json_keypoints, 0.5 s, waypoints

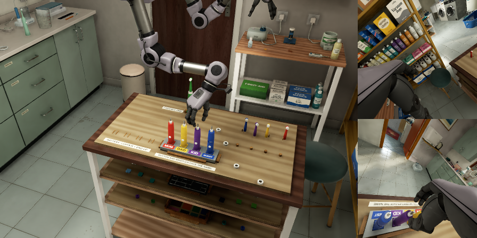R 393 -381 194, 1 0 -100, -55 -83 0, 40, tips 15 19 124, 23 74 125, 5 74 125, -11 40 66, -27 37 59. L 520 278 461, 0 0 -100, -100 0 0, 96, tips 15 12 123, 26 -105 124, 5 -106 125, -16 -106 122, -40 -102 103. Base. Camera 679 -1402 953, -28 77 -58, 94 35 0
{"right": {"points": [391.9, -381.4, 313.6, 409.2, -356.3, 193.8, 375.9, -406.1, 193.5], "thumb": [14.7, 19.4, 124.2], "index": [23.0, 74.5, 125.3], "middle": [5.0, 74.2, 125.3], "ring": [-11.3, 40.2, 66.0], "little": [-27.0, 37.2, 59.1]}, "left": {"points": [520.1, 278.3, 580.8, 462.1, 278.3, 460.8, 578.1, 278.3, 460.7], "thumb": [15.0, 12.0, 123.1], "index": [25.9, -105.4, 124.4], "middle": [5.0, -106.2, 125.3], "ring": [-16.1, -106.3, 121.7], "little": [-39.7, -102.0, 103.2]}, "base": [0.0, 0.0, 0.000]}

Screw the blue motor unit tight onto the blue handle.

{"right": {"points": [420.0, -380.4, 313.9, 420.4, -350.4, 194.0, 419.8, -410.2, 193.9], "thumb": [15.0, 18.9, 124.2], "index": [23.2, 74.5, 125.3], "middle": [5.0, 73.9, 125.3], "ring": [-11.4, 40.2, 65.6], "little": [-27.2, 37.1, 59.2]}, "left": {"points": [520.1, 278.4, 580.9, 462.1, 278.4, 460.9, 578.1, 278.5, 460.9]}, "base": [0.1, 0.0, 0.000]}
